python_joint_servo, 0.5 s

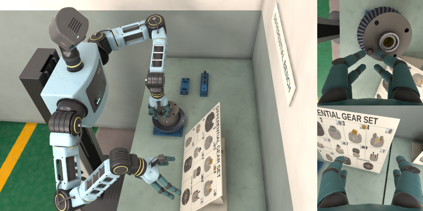R joints 1 44 25 133 -120 91 -86, 469 -340 260, 69 19 -70, 27 -96 0, 112, tips 18 -66 131, 19 65 131, -19 65 132, -19 -66 131. L joints 98 28 -102 117 -87 79 100, 365 41 145, 0 0 -100, 98 21 0, 19, tips 18 18 131, 19 -17 131, -19 -18 131, -19 17 131. Torso joints 724. Base. Camera 576 -836 1223, -16 64 -75, 99 14 -8
right.servo_j([0.025, 0.776, 0.440, 2.316, -2.102, 1.582, -1.501])
right.gripper.move(0.112)
right.move_thumb(0.018, -0.066, 0.131)
right.move_index(0.019, 0.065, 0.131)
right.move_middle(-0.019, 0.065, 0.132)
right.move_ring(-0.019, -0.066, 0.131)
left.servo_j([1.713, 0.487, -1.788, 2.039, -1.526, 1.379, 1.749])
left.gripper.move(0.019)
left.move_thumb(0.018, 0.018, 0.131)
left.move_index(0.019, -0.017, 0.131)
left.move_middle(-0.019, -0.018, 0.131)
left.move_ring(-0.019, 0.017, 0.131)
torso.move(0.724)
base.move(0.000, 0.000, 0.000)

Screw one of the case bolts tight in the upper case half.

right.servo_j([0.016, 0.771, 0.440, 2.316, -2.108, 1.576, -1.507])
right.gripper.move(0.111)
left.servo_j([1.714, 0.514, -1.822, 2.008, -1.530, 1.355, 2.691])
left.gripper.move(0.009)
left.move_thumb(0.018, 0.012, 0.131)
left.move_index(0.019, -0.012, 0.131)
left.move_middle(-0.019, -0.011, 0.131)
left.move_ring(-0.019, 0.012, 0.131)
torso.move(0.726)
